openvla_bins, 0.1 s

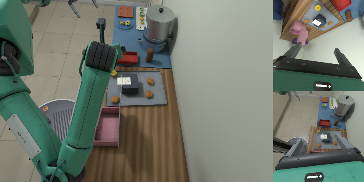R -114 -149 660, -10 -28 95, 97 -22 4, 110. L -278 -458 985, 49 80 33, 78 -58 23, 110. Base. Camera 1043, 9 -54 -84

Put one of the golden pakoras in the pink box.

127 127 128 128 128 128 255 128 127 128 128 128 128 255 128 127 127
